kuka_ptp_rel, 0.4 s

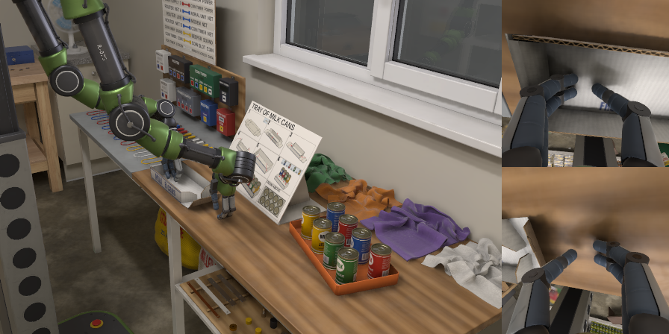R joints 26 8 59 50 -92 60, 440 -267 824, 3 26 -97, -10 -96 -26, 24, tips 0 -21 146, 12 19 147, -12 20 147. L joints -15 10 59 41 -68 84, 470 47 817, 1 3 -100, -10 -99 -3, 20, tips 0 18 142, 12 -19 145, -12 -19 145. Torso joints 816. Base. Camera -440 -1438 1638, 59 69 -41, 76 -65 1

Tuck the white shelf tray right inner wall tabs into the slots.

R: PTP_REL {A1 -0.15, A2 0.00, A3 -0.08, A4 0.06, A5 0.16, A6 0.03}
L: GRIP(25.2)
L: SET_thumb({thumb_x 0.0, thumb_y 1.8, thumb_z 0.1})
L: SET_index({index_x 0.0, index_y -1.2, index_z 0.1})
L: SET_middle({middle_x 0.0, middle_y -1.2, middle_z 0.1})
